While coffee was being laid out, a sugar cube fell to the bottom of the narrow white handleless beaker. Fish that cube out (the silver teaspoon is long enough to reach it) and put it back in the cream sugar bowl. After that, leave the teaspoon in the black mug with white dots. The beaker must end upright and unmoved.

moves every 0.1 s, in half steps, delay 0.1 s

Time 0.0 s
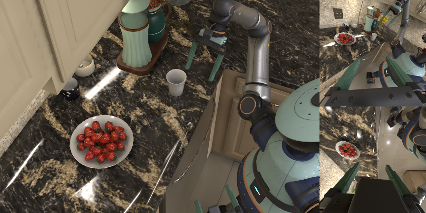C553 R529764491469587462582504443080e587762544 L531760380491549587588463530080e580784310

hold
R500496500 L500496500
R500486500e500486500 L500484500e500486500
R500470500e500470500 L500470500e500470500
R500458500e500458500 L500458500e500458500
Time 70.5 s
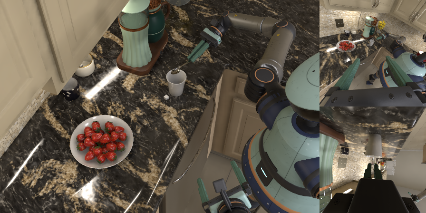C553 R527818558432536436569500427007e611771546 L531728380491549587588463530080e580753310

R498498497502500499500
R495494496506500495500
R489488496510496490500
R485480494515494486500
R480474493520494483500
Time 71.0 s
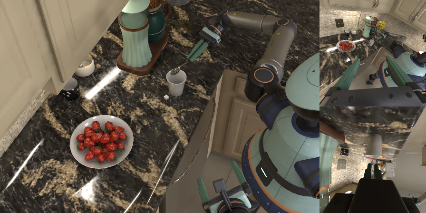C553 R526816558436543437570501429007e610765547 L531728380491549587588463530080e580753310

R477470492524492479500
R477468492526492478500
R476468491525492476500
R477468490523490478500
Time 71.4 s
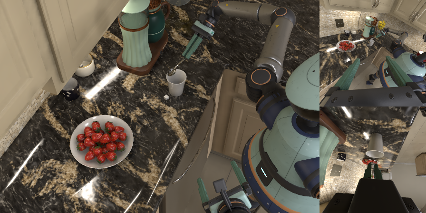C553 R522811556446562443574502432007e607754547 L531728380491549587588463530080e580753310

R476470491524490479500
R476474491526488481500
R474478489525486484500
R473484491525482486500
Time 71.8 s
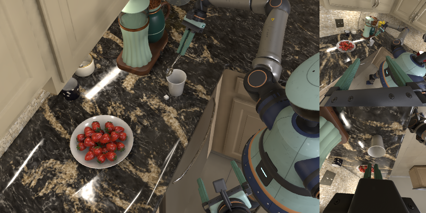C553 R516804554464581454580501440007e596739546 L531728380491549587588463530080e580753310

R470490490525480486500
R469494489525478486500
R469496489524478489500
R470496490524478489500
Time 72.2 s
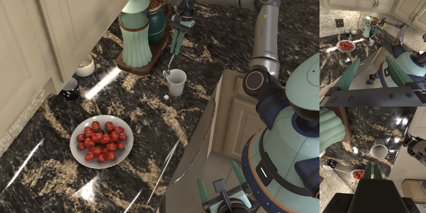C553 R510802552478591465588503452007e588735546 L531728380491549587588463530080e580753310

R470494490524476489500
R470496490523476490500
R471500492521476492500
R476504491521474494500
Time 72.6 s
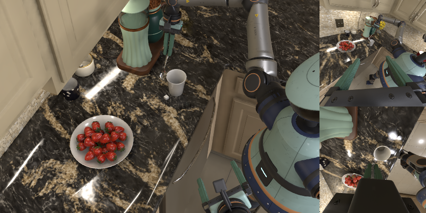C553 R502801550492598481596502471007e575732545 L531728380491549587588463530080e580753310

R478508491518470497500
R481510492514468499500
R482514493513468500500
R484516492513466500500
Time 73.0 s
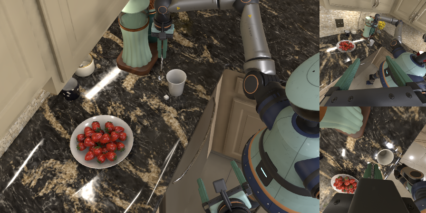C553 R498802548497600492600502490007e570733545 L531728380491549587588463530080e580753310

R484518492510466500500
R485518494510466500500
R485516494510466500500
R490518493508466501500
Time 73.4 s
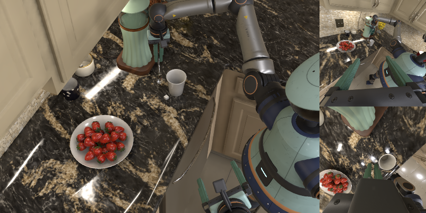C553 R495806547499600500599501516007e566735545 L531728380491549587588463530080e580753310

R490518493507466502500
R492518493504466502500
R495518494504466502500
R496516495504470502500
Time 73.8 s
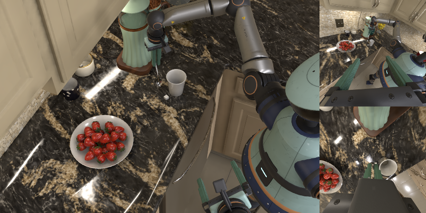C553 R492810545497600505591501541007e564737546 L531728380491549587588463530080e580753310

R498514497501476502500
R499510498500484500500
R499506498500490500500
R499502498500494500500
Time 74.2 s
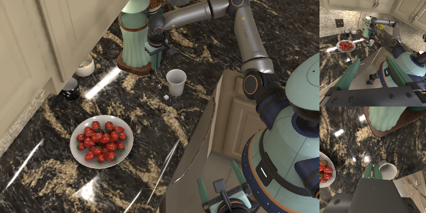C553 R492813545496600506582500557007e564739546 L531728380491549587588463530080e580753310

hold
hold
R505504496506502505500
R512512493513502510500
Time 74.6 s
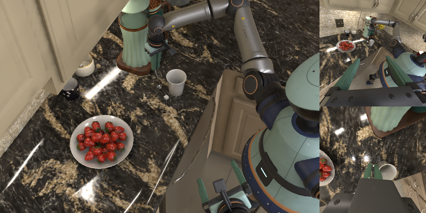C553 R492813545495600505580500560007e564739547 L531728380491549587588463530080e580753310

R523518488518500514500
R528524481522500516500
R528526481522500516500
R526526481519500516500
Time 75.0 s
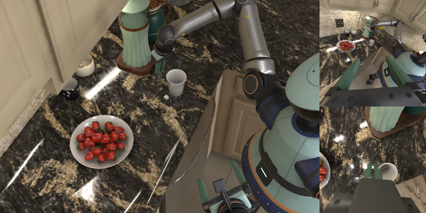C553 R496818541484596521581500559007e570731544 L531728380491549587588463530080e580753310

R522524483518500514500
R521522484516500511500
R516514485512500509500
R514510485508500507500
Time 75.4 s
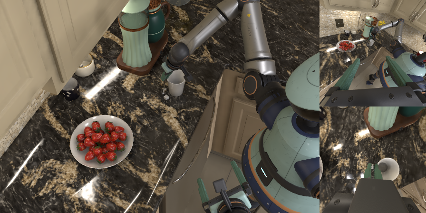C553 R500822538475591532580501560007e570728542 L531728380491549587588463530080e580753310

R512506486505502504500
R512504486504502502500
R511502484501506502500
R511500482500512500500
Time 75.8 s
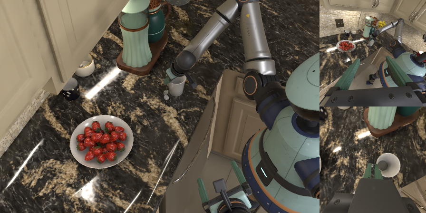C553 R503823535472589537581501559007e569728542 L531728380491549587588463530080e580753310

R511500482500522500500
R510500480500528500500
R507500480502534499500
R507500480502536499500
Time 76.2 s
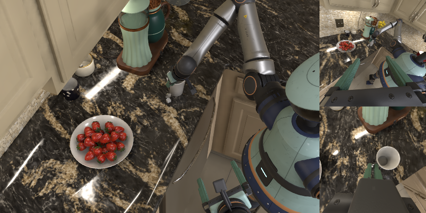C553 R505823531477588541589501546007e566731543 L531728380491549587588463530080e580753310

R506502481500536500500
R504500482500536500500
R503500480500538500500
R500500480500536500500
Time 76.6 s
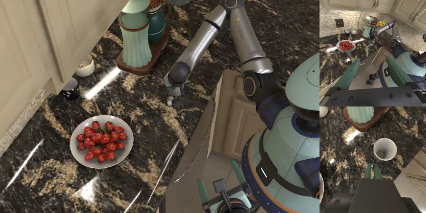C553 R507823526490588546598501520007e558740545 L531728380491549587588463530080e580753310

R499500478500536500500e470576510
R500500480500534500500e473590508
R498502484500524500500
R498500487500512500500
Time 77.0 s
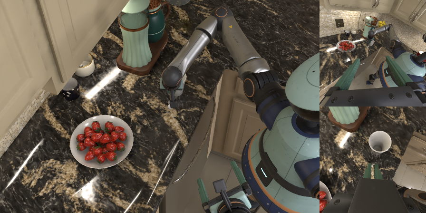C553 R507823522502589546600501493007e551756547 L531728380491549587588463530080e580753310

R499500488500506500500
R499502488500504500500e489546496
R499502488500504500500e489530496
R499500488500504500500e485512494
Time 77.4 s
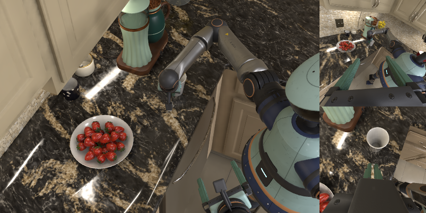C553 R506824519505589546599501486007e549768547 L531728380491549587588463530080e580753310

R498498487502504499500e484504492 Le498500501
R496498481500504500500e480502490 L500504500
R495500474e477504490 L498510504
R497500472e476498488 L498512504498500501500
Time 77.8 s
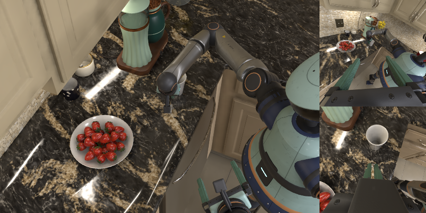C553 R506824516507589546598501483007e545770545 L531729380491549587588463530080e580753310

R495500471e473494488 L498512504498502501460
R492500463500502500500e466492481 L496526508498502504460
R490500450e454494469 L492550516496502505461
R489498443500502500500e451492465 L488570524493502508500
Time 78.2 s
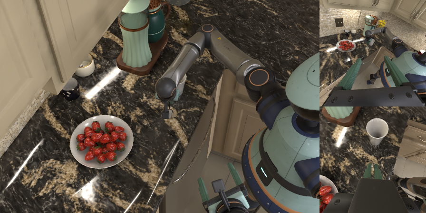C553 R504824508507589546598501482007e536769539 L530734382491550586589465530061e580757309

R490500440500502500500e450492460 L486588528493504510500
R490500440500498500500e452496456 L486596531493504510500
R493500440500492500500e456498455 L484598532491504512500
R495502441500482500500e461490462 L484598532491506512500
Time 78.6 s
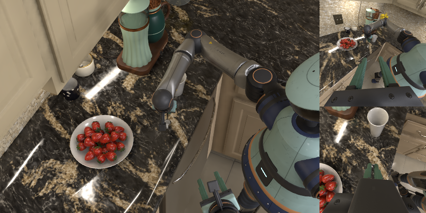C553 R502824496507588546598501482007e528768533 L528751387490553584592472529036e581764308

R496502438498472501500e463482458 L484600532491506512500
R499500438499468498500e466476455 L484598532491504512500
R503500440499468498500e469470456 L484596532491504512500
R506500445498468501500e473470455 L485600534493504510500
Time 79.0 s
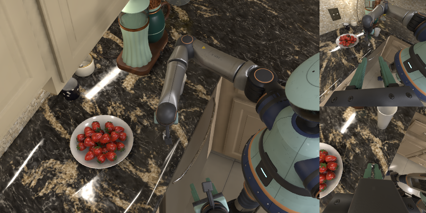C553 R501824481498588547600501503007e518763521 L524775396488558580595484526036e581776309

R507500452498472501500e479472463 L484598532493504510500
R502498473496480498500e492482483 L484598532491504512500
R498494501493490498500e510492513 L484598532491504512500
R495484524488496497500 L487586530492504509500
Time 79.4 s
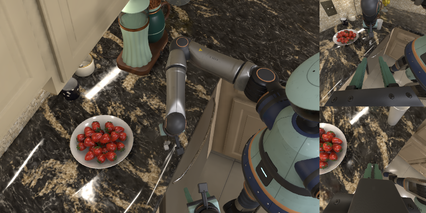C553 R502823473490589544598501521007e517759518 L520797403485562577597493524036e579784312

R491472534482500496500 L490572523493502508500
R493470533482502496500 L492552516495502506500
R494476525485500496500 L496534511496502505500
R495486516490500497500 L496518505
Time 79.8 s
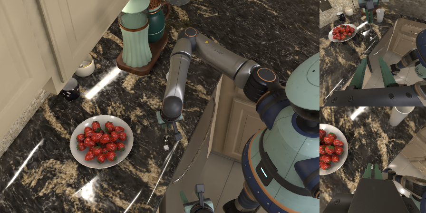C553 R500819479491594534598501521007e524758527 L518810407484564575598499521036e578789314

R498494507
hold
hold
R500498503497502500500
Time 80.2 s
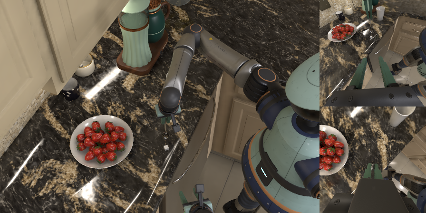C553 R500817481493595530598501521007e527759531 L518812408484564575598500521036e578790315

R499496508493504500500
R496492515487506500500
R497490522482508496500
R495486529476514495500
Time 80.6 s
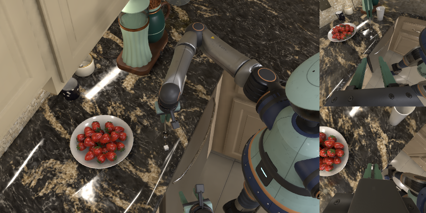C553 R500816483493597525598502519007e530759534 L518812408483564575598500521036e578790315

R494482535473516498500
R495482536470516497500
R497486535469516499500
R498488534469516499500
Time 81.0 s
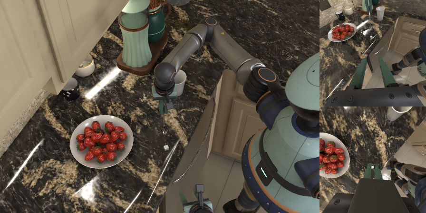C553 R499813490498600505600502507007e542763543 L518812408483564575598500521036e578790315

R499490536470518500500
R501492534470518500500
R503492533470516503500 L500500503
R504496532470516503500 L497504510
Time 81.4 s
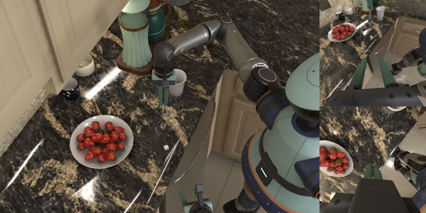C553 R499811498497598482600502494007e557767550 L518812408484564575598500521036e578790315

R506498531470518503500e561530511 L494508519500498500500
R506502528470518503500 L489516536
R508504527469516506500 L484524552500498500500
R508506527470516507500 L480530570500496500500
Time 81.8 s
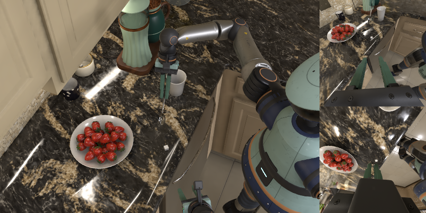C553 R500810504491591460598501481007e570773552 L517814412483564575598500522036e576791317

R509506526470516507500 L478536584500496500500
R510508523470516507500 L478538590500496500500
R512512519470518510500 L476538591500494500500
R510512517471518512500 L475540589
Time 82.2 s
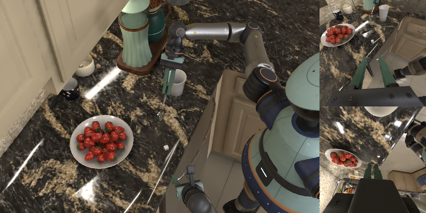C553 R502812510478577441594501467007e587780551 L512822432481564574597500525036e564795333

R512514516471516512500 L474540592500496500500
R511516514471516512500e550546477 L474540592498494501500
R510518513471516512500 L476540591498494501500
R510518510472516513500 L476538588501494502500
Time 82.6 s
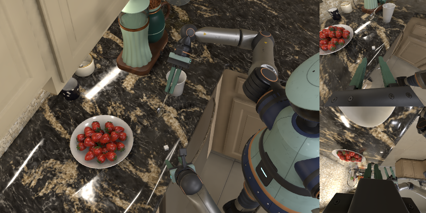C553 R505815513465562430590501456007e596787548 L507830450479565573596500527036e558798346

R510518507474516515500e547534472 L475538586
R509516506477514512500e539518478 L478534574500496500500
R508512507482512509500e529506485 L483526560500496500500
R504508505488508507500e521500492 L489518541
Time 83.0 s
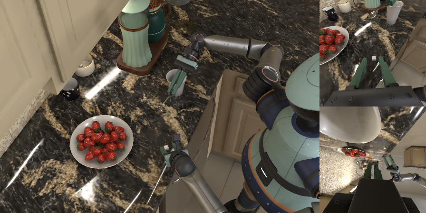C553 R507819515451544424584500446007e605794542 L502838468477564573595500530036e555800364

R502506503494506505500e512496496 L492512526
R501504502497502502500 L494506512
hold
L499500498500498500500
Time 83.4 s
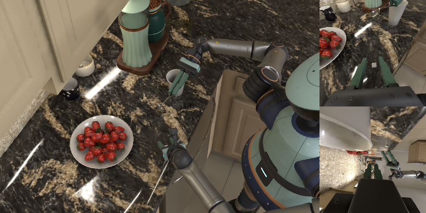C553 R507820515446537424582500442007e608794541 L500841475476564573595500531036e555801372

hold
hold
L500504500500500500492
L500510500
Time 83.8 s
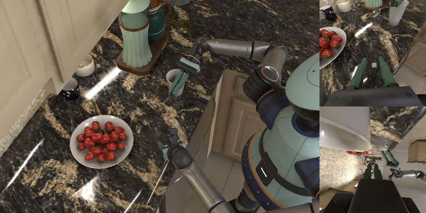C553 R507820515447537424582500443007e608794541 L500841475476564573595500532035e555801372

L503518500500498500500
L503522500
L502524499500498500500
L503524500500498500500
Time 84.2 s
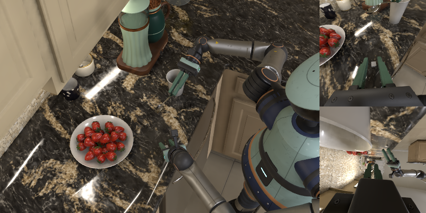C553 R507820515447537424582500443007e608794541 L500844475475564572595500533028e556802372

L503518500
L500512500
L500506500500498500500
L500502500
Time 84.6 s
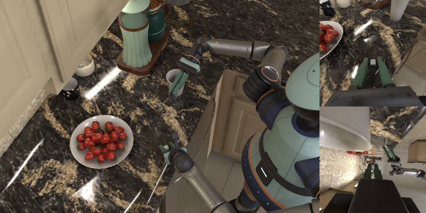C553 R507820515447537424582500443007e608794541 L501848475474564572594500534028e557804373

hold
L500500500500500500485
L500500500
hold
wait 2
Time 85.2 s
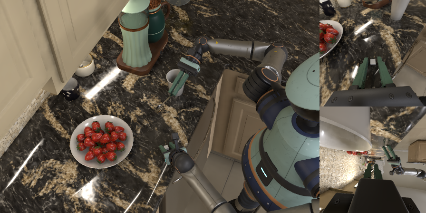C553 R507820515447537424582500443007e608794541 L501848475474564572594500534028e557804373

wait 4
L500500500500500500497
hold
hold
L500490500
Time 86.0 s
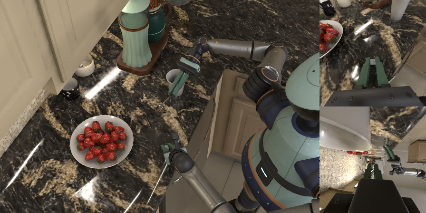C553 R507820515447537424582500443007e608794541 L501848475474564572594500534015e557804373

L500476500
L500454500
L500436500
L500426500
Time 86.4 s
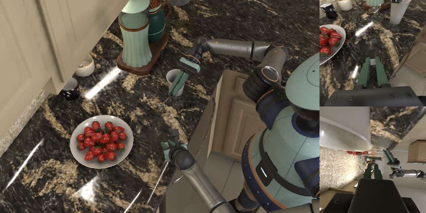C553 R507820515447537424582500443007e608794541 L501841475474564572594500534015e556802372

R500500497 L498422501
R502500489500502500500e510492500 L496426498500494500500
R505502476500504500500e519486498 L495436494500486500500
R508504454498508501500e528476497 L492450489500478500500
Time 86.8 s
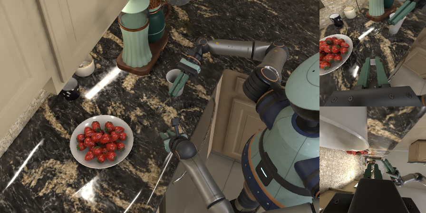C553 R507820514446537425581500442007e609794541 L500825474471564571593500537015e552795369

R511506434498510501500e533462497 L488458487500472500500
R514508422498510501500e530448503 L486466485500470500500
R514508419498512501500e520440507 L486472485500472500500
R514508419498512501500e512446509 L490480490500480500500
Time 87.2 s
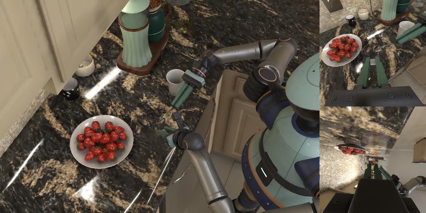C553 R510822499440536428577500436007e615786541 L498817471458564564583500555015e550791368

R513508428500510500500e500458510 L495488494500488500500
R509506446500508500500e496474508 L498494497500494500500
R506504465e495486506
R504502485499502498500e498492504
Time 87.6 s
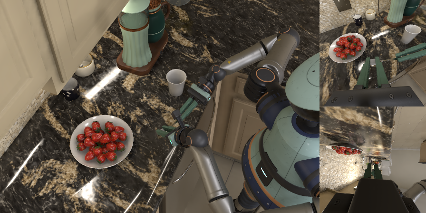C553 R512823485435535433572501431007e615776543 L497814470452564560578500562015e550790368

Re501496502
hold
hold
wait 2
L500506500
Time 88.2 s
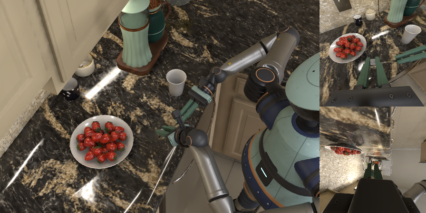C553 R512823484435536433572500430007e615775543 L497814470453564560578500562015e550790368

L500510500
L500516500
L500520500
L500520500
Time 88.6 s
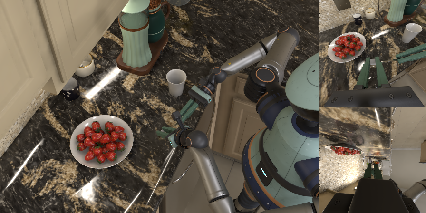C553 R512823484435536433572500430007e615775543 L497817470453564560578500562015e550791368

L500518500
L500514500
L500512500500500500507
hold
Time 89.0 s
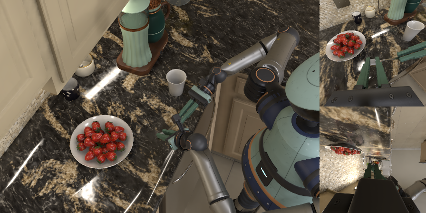C553 R512823484435536433572500430007e615775544 L497820470453564560578500562015e551793368

hold
L498500501
hold
hold
